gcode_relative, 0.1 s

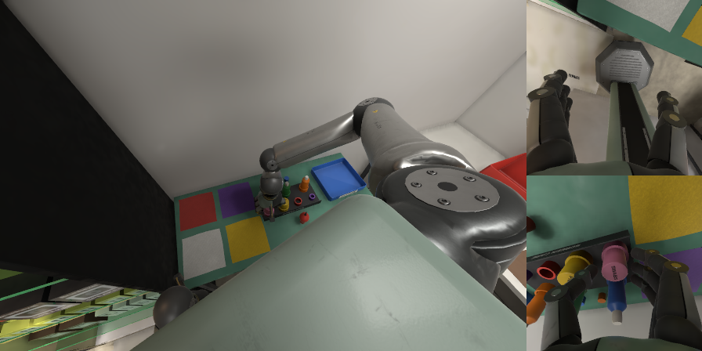R 394 -263 66, 11 -7 -99, 43 90 -1, 50, tips 0 -35 145, 23 33 147, 0 33 147, -23 33 147. L 211 105 102, 0 0 -100, 0 -100 0, 126, tips 0 76 145, 23 -74 147, 0 -74 147, -23 -74 147. Base. Camera 108 -46 806, 48 -32 -82, -55 -83 0

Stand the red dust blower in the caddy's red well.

T1 G91 G1 X0.3 Y0.6 Z6.3 A0.0 B0.0 C0.0 S50.2
